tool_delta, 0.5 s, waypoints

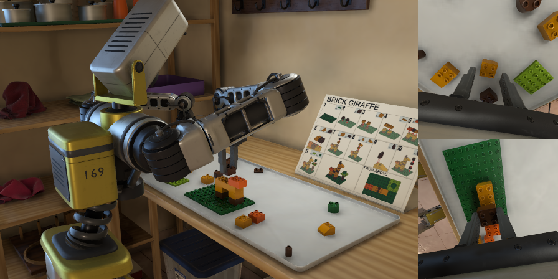R 43 436 1238, 0 100 0, 78 0 62, 30. L -93 497 1514, 0 100 0, -29 0 -96, 45. Base. Camera 549, -1 27 96, 100 3 0

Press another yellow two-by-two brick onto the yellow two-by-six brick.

R503501517500501505470 L500500500 B500500500
